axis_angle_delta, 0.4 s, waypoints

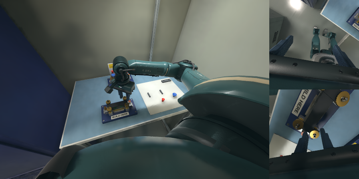R 401 -185 75, 0 -1 -100, 86 51 0, 33. L 300 217 337, 0 0 -100, 0 -100 0, 110. Base. Head -34 46. Camera 96 -46 479, 58 -40 -71, -57 -82 0

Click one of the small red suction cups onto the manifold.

right position: 0.0 -0.1 1.4; rotation: -0.04 0.65 0.76 0.2; gripper: 2.8
base: 0.0 0.0 0.0
head: 0.1 -0.1
